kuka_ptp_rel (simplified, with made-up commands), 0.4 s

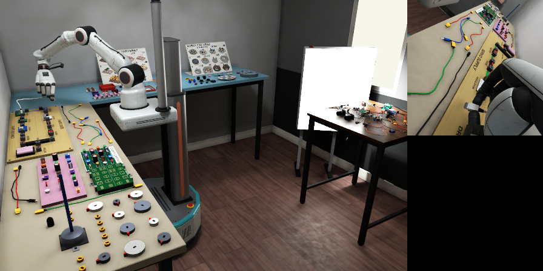R joints 51 48 68 -115 -116 69, 486 -384 930, 10 4 -99, -3 100 3, 1, tips 24 50 155, 26 81 157, 9 64 89, -15 61 80, -31 60 72. Torso joints 529. Base. Camera 519 1828 1516, -41 -83 -39, -89 45 -2

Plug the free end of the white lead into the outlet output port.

PTP_REL {A1 0.25, A2 -5.40, A3 8.13, A4 6.59, A5 9.43, A6 -16.24}
GRIP(0.4)
SET_thumb({thumb_x 0.9, thumb_y 4.2, thumb_z -3.2})
SET_index({index_x 1.8, index_y -3.4, index_z -2.6})
